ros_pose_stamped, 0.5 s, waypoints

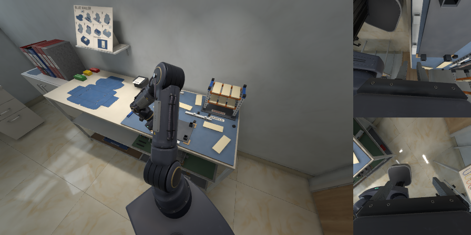R 390 -296 396, 0 0 -100, 0 -100 0, 110. L 216 441 117, 33 -60 -72, 89 45 4, 24. Base. Head 53 49. Camera 19 63 726, 40 53 -75, 80 -61 0
right_pose: {position: {x: 0.3901, y: -0.2960, z: 0.3962}, orientation: {x: -1.000, y: 0.000, z: 0.001, w: 0.001}}
right_gripper: {position: 0.1100}
left_pose: {position: {x: 0.2161, y: 0.4412, z: 0.1170}, orientation: {x: 0.495, y: 0.785, z: -0.179, w: 0.326}}
left_gripper: {position: 0.0239}
base: {forward: 0.0000, left: 0.0000, turn_left: 0.000}
head: {pan: 0.921, tilt: 0.850}

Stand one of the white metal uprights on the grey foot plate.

right_pose: {position: {x: 0.3900, y: -0.2954, z: 0.3963}, orientation: {x: -1.000, y: 0.000, z: 0.000, w: 0.001}}
left_pose: {position: {x: 0.1959, y: 0.4886, z: 0.0712}, orientation: {x: 0.464, y: 0.798, z: -0.193, w: 0.333}}
base: {forward: -0.0001, left: 0.0000, turn_left: 0.000}
head: {pan: 0.918, tilt: 0.849}
